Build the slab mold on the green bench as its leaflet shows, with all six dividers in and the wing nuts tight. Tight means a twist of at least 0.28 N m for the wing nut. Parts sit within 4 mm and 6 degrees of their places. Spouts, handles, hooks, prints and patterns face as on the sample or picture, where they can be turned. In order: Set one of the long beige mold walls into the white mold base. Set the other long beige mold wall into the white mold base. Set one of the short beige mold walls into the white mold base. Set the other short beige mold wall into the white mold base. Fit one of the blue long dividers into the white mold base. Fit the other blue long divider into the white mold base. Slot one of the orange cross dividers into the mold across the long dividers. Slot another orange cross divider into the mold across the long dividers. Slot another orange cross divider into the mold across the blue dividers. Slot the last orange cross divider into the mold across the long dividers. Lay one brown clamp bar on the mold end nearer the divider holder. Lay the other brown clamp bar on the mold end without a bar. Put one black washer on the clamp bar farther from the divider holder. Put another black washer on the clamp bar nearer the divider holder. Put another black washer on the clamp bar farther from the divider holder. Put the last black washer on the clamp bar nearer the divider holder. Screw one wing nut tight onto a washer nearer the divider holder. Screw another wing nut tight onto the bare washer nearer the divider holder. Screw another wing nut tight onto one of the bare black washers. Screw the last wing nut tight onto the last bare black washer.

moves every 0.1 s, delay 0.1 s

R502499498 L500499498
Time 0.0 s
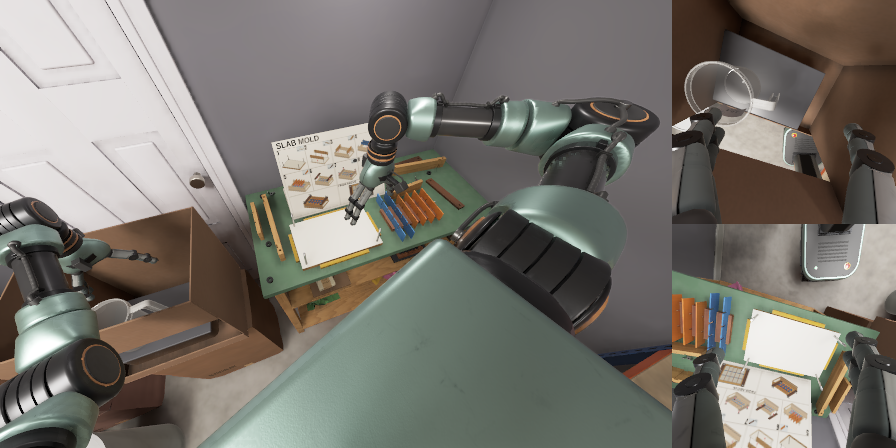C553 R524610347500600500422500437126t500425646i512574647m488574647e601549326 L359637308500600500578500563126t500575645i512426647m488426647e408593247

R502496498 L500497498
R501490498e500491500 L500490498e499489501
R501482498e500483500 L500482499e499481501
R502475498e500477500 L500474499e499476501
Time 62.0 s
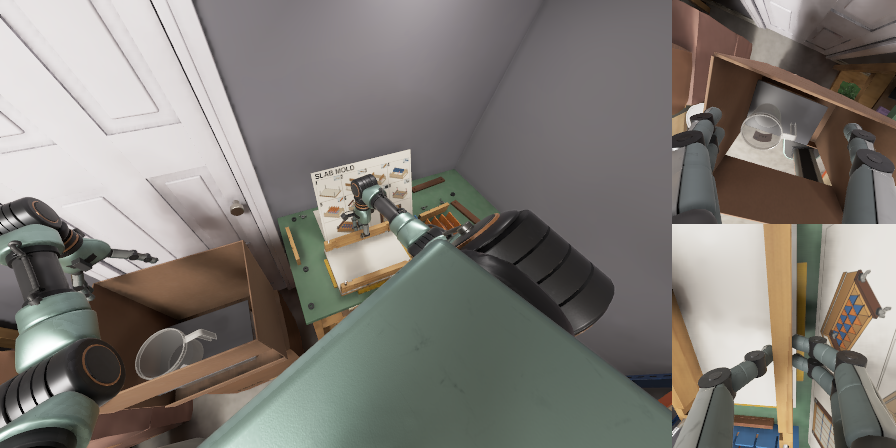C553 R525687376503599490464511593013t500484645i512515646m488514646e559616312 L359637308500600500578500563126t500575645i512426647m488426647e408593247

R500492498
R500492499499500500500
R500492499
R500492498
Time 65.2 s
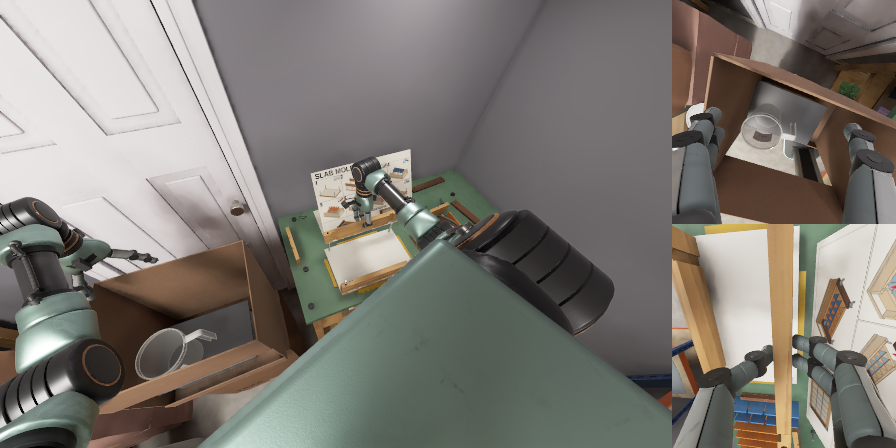C553 R526671376503599488463513592013t500484645i512515646m488514646e564613314 L359638308500600500578500563126t500575645i512426647m488426647e408593247

R502502498499499501500
R501502498
R500502499
R500502498
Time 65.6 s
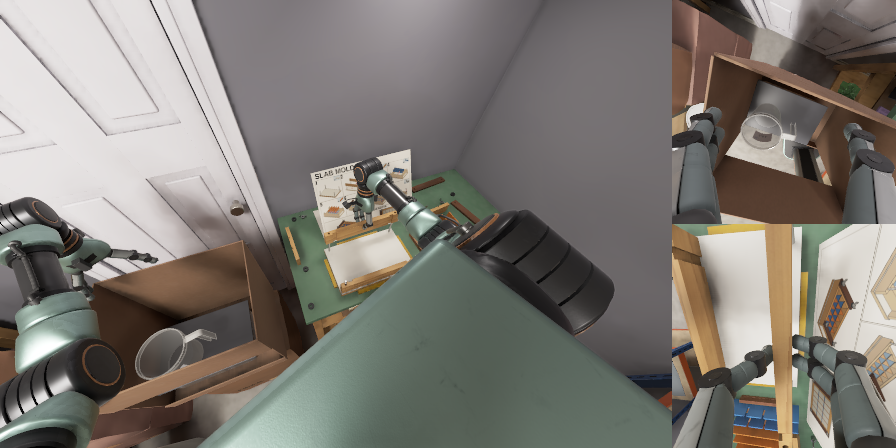C553 R526672376502599486462513592013t500484645i512515646m488514646e565612315 L359637308500600500578500563126t500575645i512426647m488426647e408593247

R500498498
hold
hold
hold
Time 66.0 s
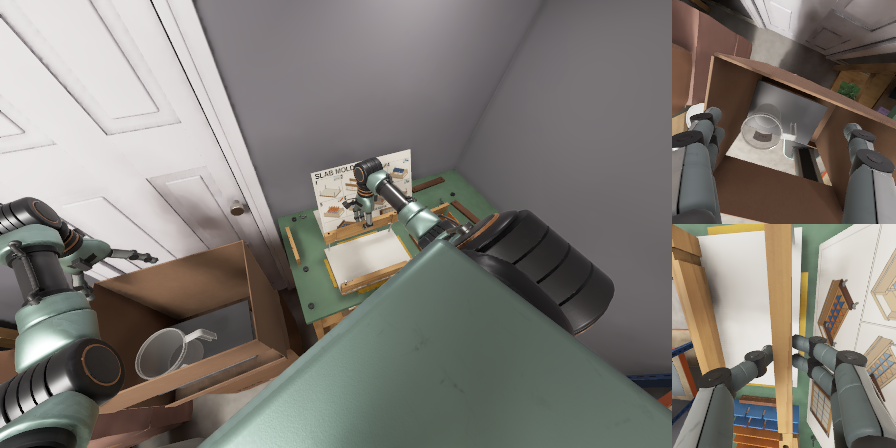C553 R526672376502599486462513592013t500484645i512515646m488514646e565612315 L359638308500600500578500563126t500575645i512426647m488426647e408593247

hold
hold
hold
R500499499
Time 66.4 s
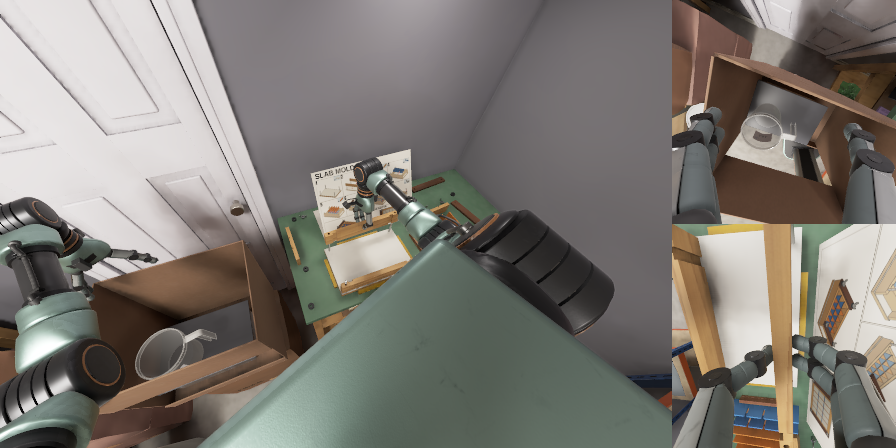C553 R526672376502599486462513592013t500484645i512514646m488514646e565612315 L359637308500600500578500563126t500575645i512426647m488426647e408593247

R500500499
hold
R500500498
R500500498
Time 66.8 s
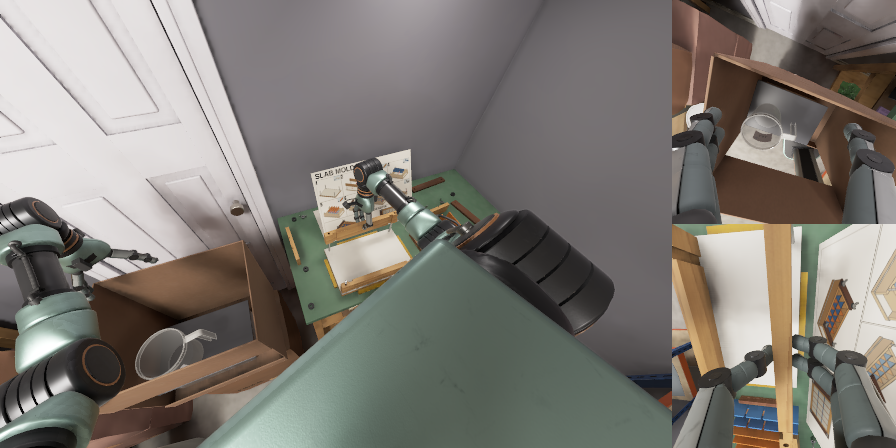C553 R526673376502599486462513592013t500484645i512515646m488514646e565612315 L359638308500600500578500563126t500575645i512426647m488426647e408593247

R500500498
R500500498
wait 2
R500500498
hold
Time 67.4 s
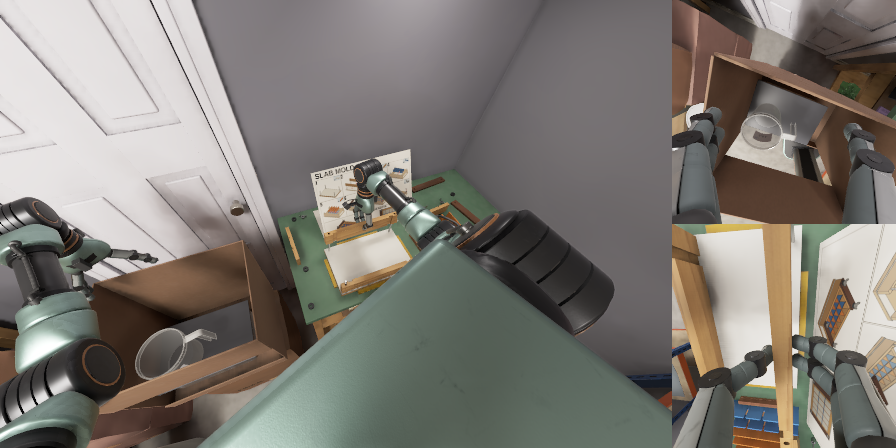C553 R526673376502599486462513592013t500484645i512514645m488514646e565612314 L359637308500600500578500563126t500575645i512426647m488426647e408593247

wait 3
R499497498
hold
R500498498
R500499499
R500500499
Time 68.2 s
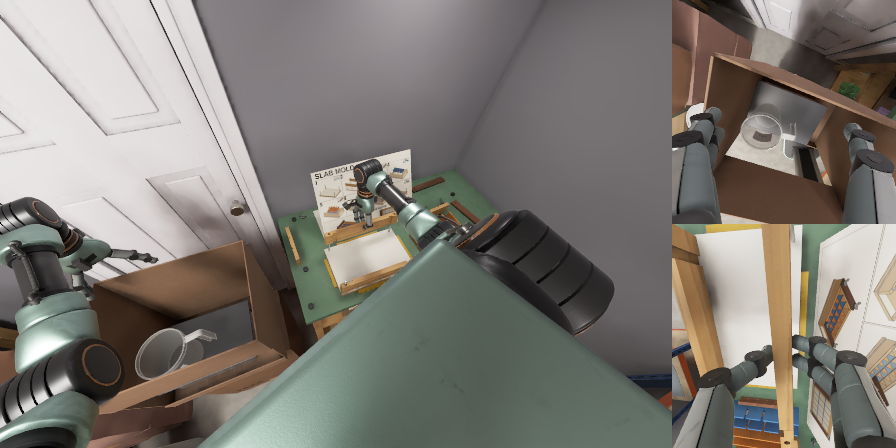C553 R526673376501599486462513592013t500484645i512514645m488514646e565612314 L359637308500600500578500563126t500575645i512426647m488426647e408593247

R500500499t500519491m500482491
R500500498
R500500498
R500500498
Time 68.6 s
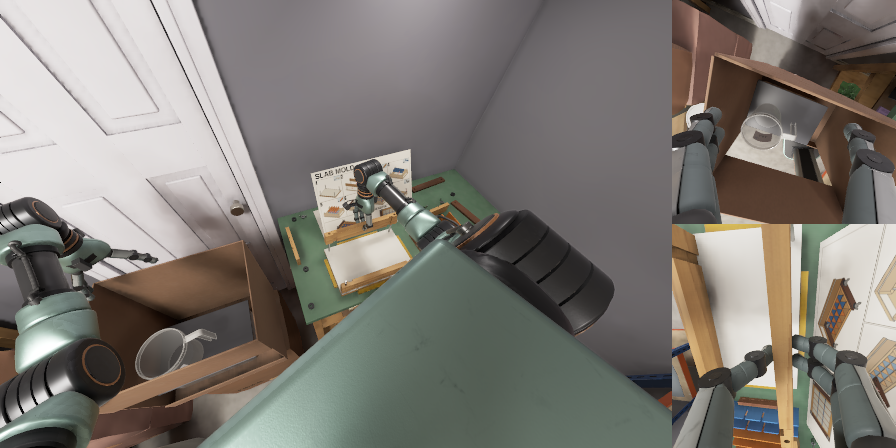C553 R526674376501599486462513592013t500484645i512514645m488514646e564612314 L359637308500600500578500563126t500575645i512426647m488426647e408593247

R500500499
R500500499
R500500498500500501500
R500500498
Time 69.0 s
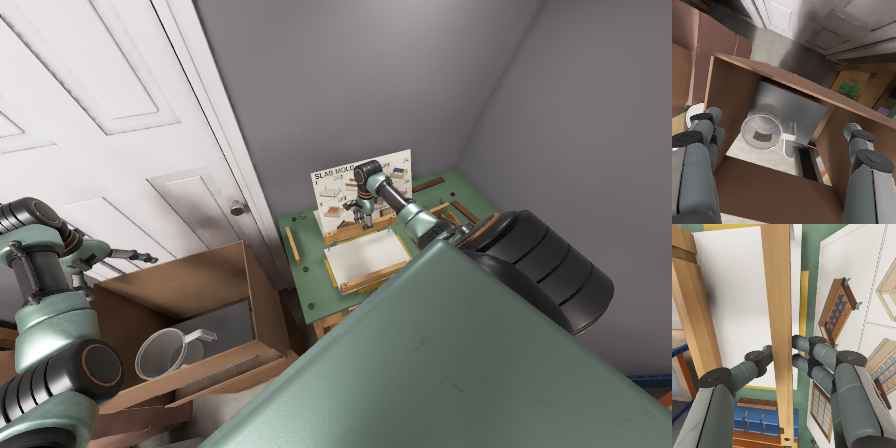C553 R526675376501599486462513592013t500484645i512514645m488514646e564613314 L359638308500600500578500563126t500575645i512426647m488426647e408593247

R500500498500500501500
R500500499500500501500
R500500499500500501500
R500501498500500501500
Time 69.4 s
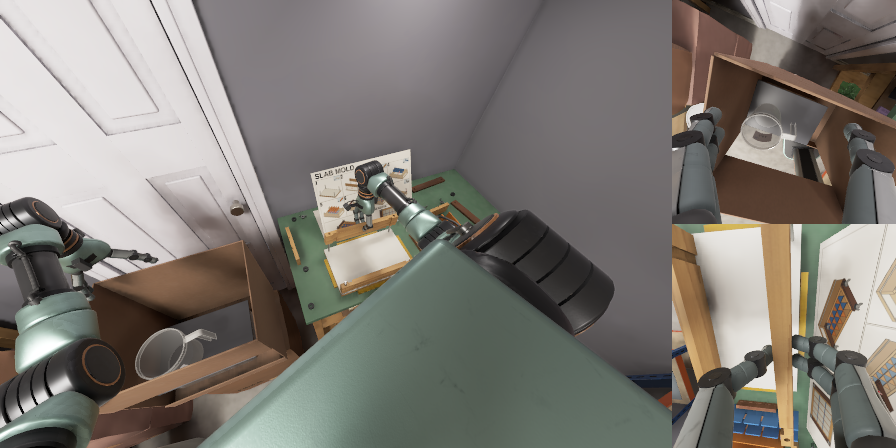C553 R526675376499599486462513591013t500484645i512514645m488514646e565612314 L359637308500600500578500563126t500575645i512426647m488426647e408593247

R500501498500500501500
R501500499
R501500499499499501500
hold
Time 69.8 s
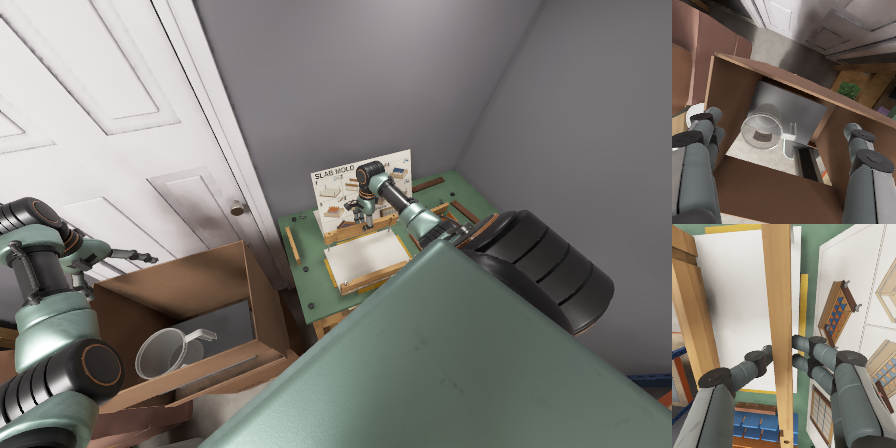C553 R526675376498599486461512591013t500484645i512514645m488514645e565612315 L359638308500600500578500563126t500575645i512426647m488426647e408593247

hold
R500498499
hold
hold
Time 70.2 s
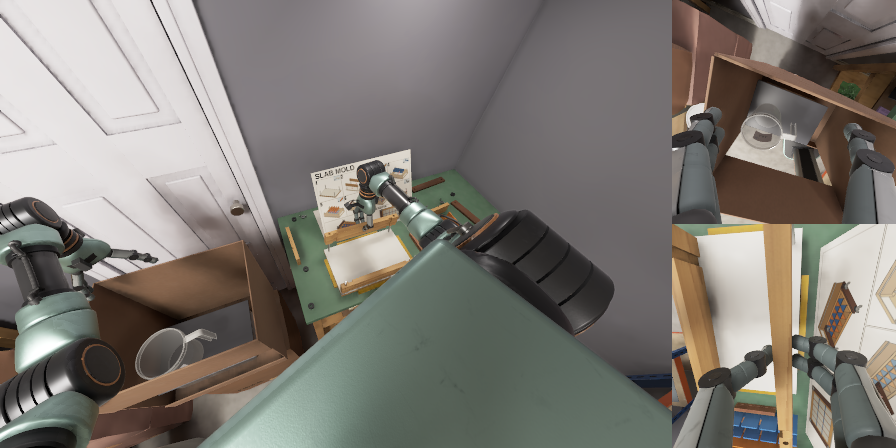C553 R526675376497599485460513591013t500484645i512514645m488514645e566612315 L359637308500600500578500563126t500575645i512426647m488426647e408593247

hold
hold
R501499498
R501499498500499500500
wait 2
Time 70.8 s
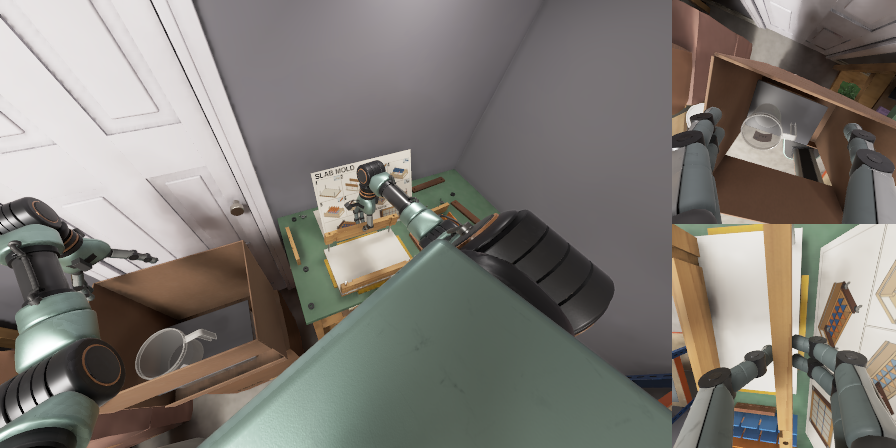C553 R526675376497599485460513591013t500484645i512514645m488514645e566612315 L359637308500600500578500563126t500575645i512426647m488426647e408593247

R500499499500501500500
hold
R500499500501501500500
hold
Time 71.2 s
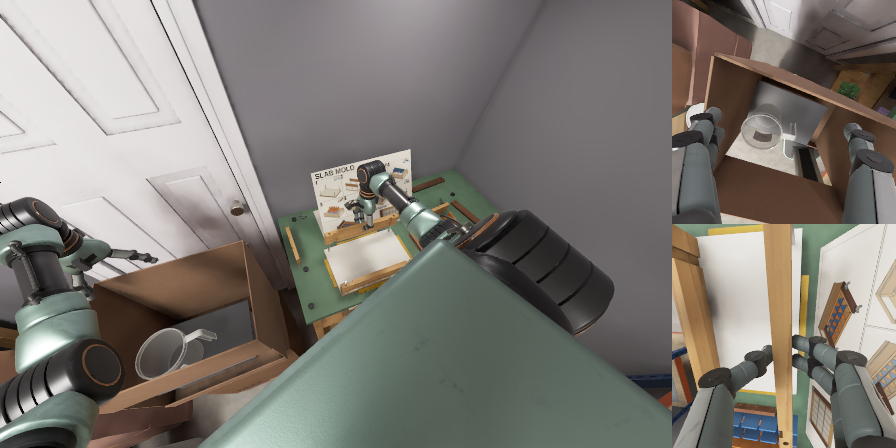C553 R526675376497599484460513591013t500484645i512514645m488514645e566612315 L359637308500600500578500563126t500575645i512426647m488426647e408593247

R500499499
R500499498
R500499498500499500500
Ri500488496
